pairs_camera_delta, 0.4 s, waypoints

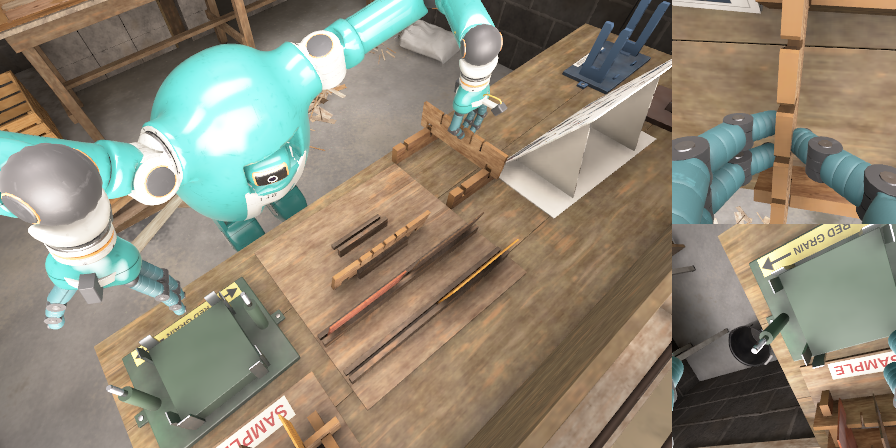R -292 116 500, -19 64 74, 94 -11 33, 126, tips 0 -75 146, 12 74 147, -12 74 147. L 314 -227 901, 17 48 86, -77 60 -18, 3, tips 0 11 145, 12 -9 147, -12 -9 146. Base. Camera 742, -7 -57 -82

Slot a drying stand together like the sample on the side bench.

R: position x=+0 y=+0 z=+0 | L: position x=+1 y=+6 z=+10 rotation rx=-0.4 ry=-0.7 rz=+0.1 grip=-3 thumb thumb_x=+0 thumb_y=-21 thumb_z=-12 index index_x=+0 index_y=+19 index_z=-9 middle middle_x=+0 middle_y=+16 middle_z=-8 | base forward=+0 left=-1 turn_left=+0.0
